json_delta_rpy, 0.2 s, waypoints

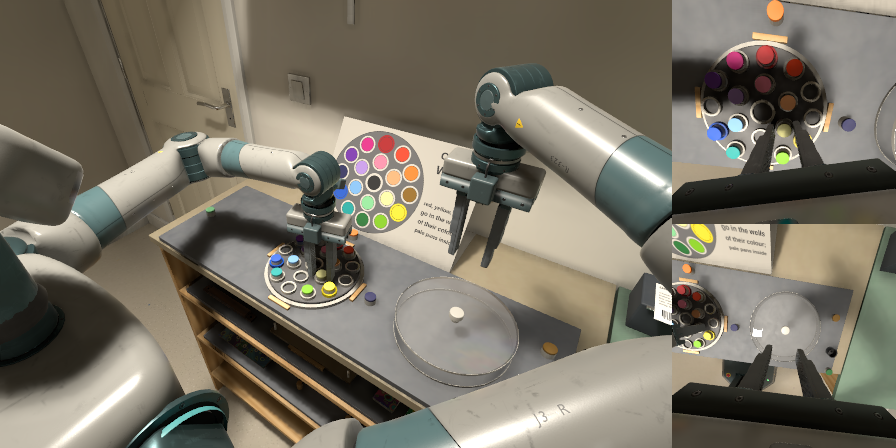R 560 -270 247, 0 0 -100, 0 -100 0, 44. L 531 29 54, 0 0 -100, 26 -97 0, 35. Base. Camera 54 -364 664, 64 47 -61, 58 -81 -1

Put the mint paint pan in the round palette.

{"right": {"position": {"x": 0.0, "y": 0.4, "z": 0.1}, "rotation": {"roll": 0.1, "pitch": 0.0, "yaw": 0.0}}, "left": {"position": {"x": 0.7, "y": 10.9, "z": 21.7}}, "base": {"forward": -0.3, "left": 0.2, "turn_left": 0.0}}
